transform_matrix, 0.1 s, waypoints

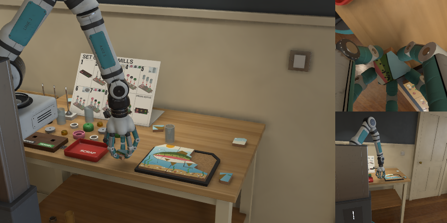R 254 -300 59, 0 -1 -100, 7 -100 1, 43, tips 0 -31 146, 26 -9 146, 16 24 146, -16 24 146, -27 -9 146. Base. Camera -901 -920 781, 86 33 -40, 35 -94 -1
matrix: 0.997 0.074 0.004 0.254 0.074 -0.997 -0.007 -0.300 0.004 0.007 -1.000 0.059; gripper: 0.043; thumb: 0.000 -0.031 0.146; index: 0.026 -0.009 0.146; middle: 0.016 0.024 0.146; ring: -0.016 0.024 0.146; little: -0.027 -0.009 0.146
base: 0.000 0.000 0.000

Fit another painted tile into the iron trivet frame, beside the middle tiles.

matrix: 0.998 0.061 -0.002 0.232 0.061 -0.998 -0.002 -0.342 -0.002 0.002 -1.000 0.057; gripper: 0.029; thumb: 0.000 -0.022 0.143; index: 0.015 -0.005 0.141; middle: 0.010 0.013 0.141; ring: -0.011 0.012 0.141; little: -0.014 -0.004 0.141
